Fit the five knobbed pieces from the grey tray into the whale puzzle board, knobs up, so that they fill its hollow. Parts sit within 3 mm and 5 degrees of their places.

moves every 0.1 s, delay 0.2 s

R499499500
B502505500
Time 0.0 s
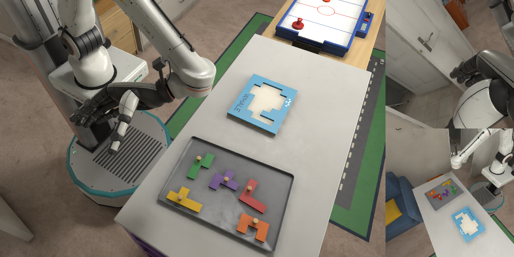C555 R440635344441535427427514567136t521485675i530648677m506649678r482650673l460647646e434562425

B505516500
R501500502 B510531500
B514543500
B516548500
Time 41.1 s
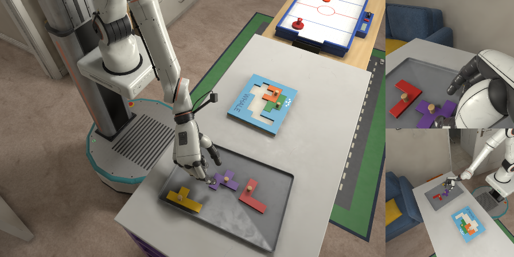C555 R521698346557580482469500405028t522532676i522602678m509562605r486557593l469556584e453563437

R512510497t500503500i500496500
R507505498t500503500i500496500
R503502499t500503500i500495500
Rt500503500i500495500
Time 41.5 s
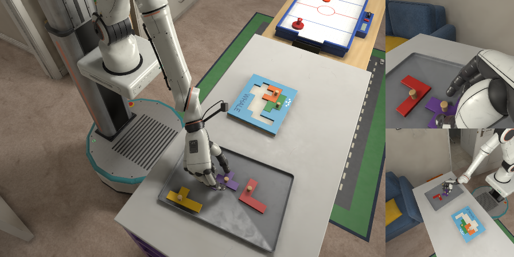C555 R528704344557580482469500405023t522536676i522598678m509562605r486557593l469556584e461569431

Rt499503500i499495500
Rt500503500i500495500
Rt500504500i500495500
Rt500504500i500494500
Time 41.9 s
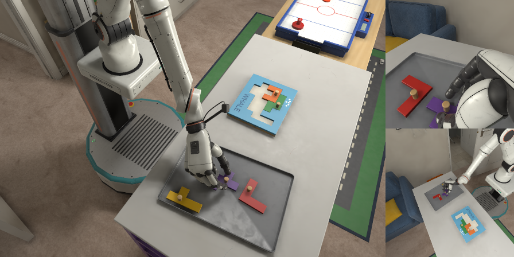C555 R528705344557580481469500405016t521540676i522591678m509562605r486557593l469556584e462569430

Rt500504500i500495500
Rt500504500i501494500
Rt500504500i501494500
Rt500504500i501494500
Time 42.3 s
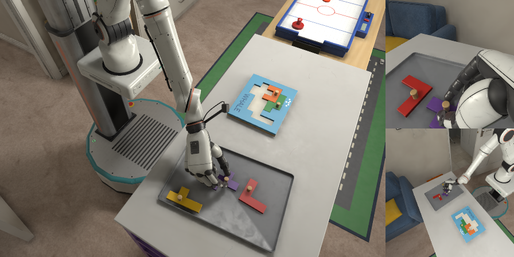C555 R528705344557580481469500405007t522544676i522585678m509562605r486557593l469556584e462569430

Rt499504500i500494500
Rt500501500i500497499
Rt500505498i500494497m500500498r500500498l501500498
Rt501507498i501493497m500499495r500500496l501501496
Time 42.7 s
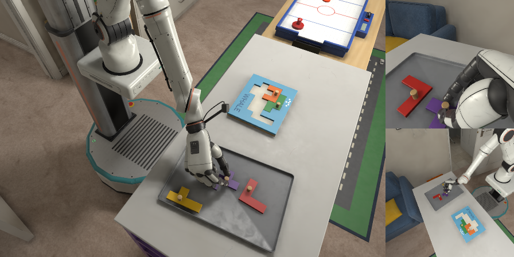C555 R528705344557580481469500405003t521547677i523581679m509562605r486557593l469556584e462569430

R500498500r500500496
R500492500t500508498i501493498m500500495r500500496l501501496
R500484501m500500495r500500496l501501497
R502475508t501508498r500500496l501501497
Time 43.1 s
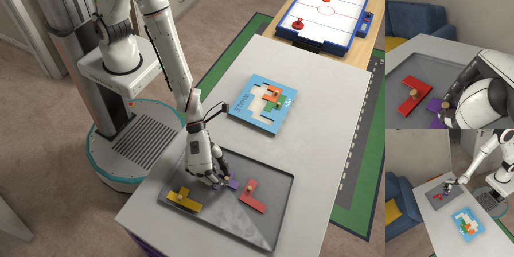C555 R528704344557580481469500405002t521547676i523580678m509561601r486557589l470557581e462569430

R506470516m500500496r499501496l500501497
R513473530499500499500m500500496r499501496l500500497
R519480543m500500496r500501496l500501497
R521487549499500499500m500500496r500501497l500501497
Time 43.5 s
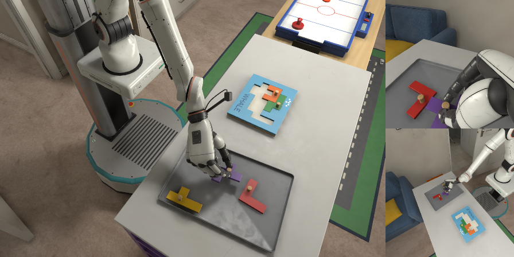C555 R531694348557580481469499405002t521547676i523579678m509562596r486558584l470558576e458564437

R523492551
R523497552500499499500t502508498m500501497r499502498l500501498
R523498552499498499500
R523499552499498500500m500502498r499502499
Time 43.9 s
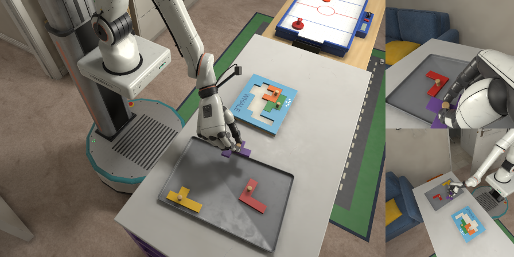C555 R540689369558579479468498405002t521547676i523579678m509562591r486559581l469559573e457560449

R523499552
R523499552500498500500
R522499550499498500500
R522499551499498500500
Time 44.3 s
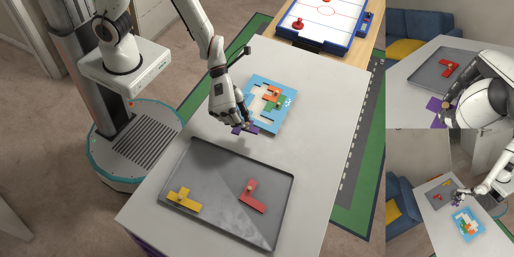C555 R550688392558579478469496405003t521547676i523579678m509564589r485560580l469560572e460560457

R523499551
R523498551
R523499551500499501500
R522499551500500501500
